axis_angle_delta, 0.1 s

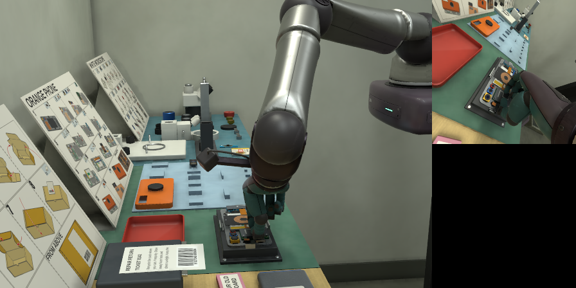R 484 340 27, 1 -3 -100, 1 -100 3, 3, tips 17 34 105, 18 61 106, 6 43 74, -10 40 66, -21 39 60. Base. Camera 590 1148 406, -5 -97 -25, -100 6 -2

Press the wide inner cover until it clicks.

position: -0.2 -0.1 -1.3; rotation: -0.08 0.98 0.19 0.6; gripper: 0.0; thumb: 0.1 0.4 0.0; index: 0.1 -0.4 0.0; middle: 0.0 0.0 -0.2; ring: 0.0 0.0 -0.2; little: 0.1 0.0 -0.2
base: 0.0 0.0 0.0
